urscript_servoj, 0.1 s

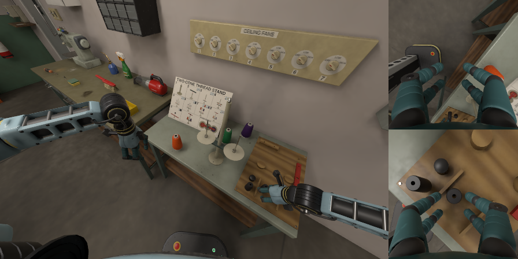R joints 67 85 -116 125 -146 38 -37, 355 -317 33, 36 9 -93, 25 -97 0, 42, tips 19 -29 131, 19 29 131, -19 29 131, -19 -29 131. L joints 92 68 -95 122 -91 87 54, 402 251 228, 0 1 -100, 100 0 0, 34, tips 19 25 131, 19 -25 131, -19 -25 131, -19 25 131. Torso joints 703. Base. Camera 132 6 675, 68 5 -73, 8 -100 0
servoj([1.1661, 1.4822, -2.0159, 2.1745, -2.5530, 0.6597, -0.6517]) # right
rq_move(160) # right
set_thumb([0.019, -0.029, 0.131]) # right
set_index([0.019, 0.029, 0.131]) # right
set_middle([-0.019, 0.029, 0.131]) # right
set_ring([-0.019, -0.029, 0.131]) # right
servoj([1.6090, 1.1838, -1.6607, 2.1286, -1.5890, 1.5229, 0.9427]) # left
rq_move(178) # left
set_thumb([0.019, 0.025, 0.131]) # left
set_index([0.019, -0.025, 0.131]) # left
set_middle([-0.019, -0.025, 0.131]) # left
set_ring([-0.019, 0.025, 0.131]) # left
set_torso([0.703])
set_base([0.000, 0.000, 0.0000])

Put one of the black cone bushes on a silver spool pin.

servoj([1.1667, 1.4830, -2.0155, 2.1731, -2.5500, 0.6585, -0.6553]) # right
rq_move(163) # right
set_thumb([0.019, -0.026, 0.131]) # right
set_index([0.019, 0.027, 0.131]) # right
set_middle([-0.019, 0.026, 0.131]) # right
set_ring([-0.019, -0.026, 0.131]) # right
rq_move(177) # left
